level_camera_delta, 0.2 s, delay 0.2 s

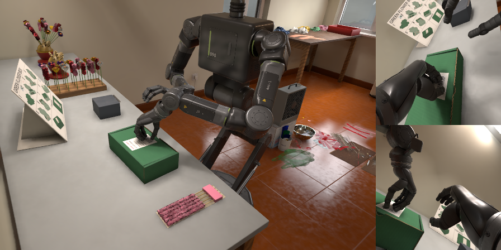R -134 515 1058, -67 47 -57, -36 -88 -30, 50, tips 15 15 124, 21 79 125, 4 80 125, -13 80 121, -28 81 109. L -128 590 920, -1 100 0, 96 1 -27, 17, tips 15 -31 124, 21 -62 125, 4 -62 125, -13 -63 122, -27 -65 109. Base. Camera 1439, 3 50 87, 100 -6 0

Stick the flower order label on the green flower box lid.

R498499503500500500500t500500500i500500500m500500500r500499500l500500500 L502511500500500499499t500499501i500500501m500499500r500500500l499500500 B500500500
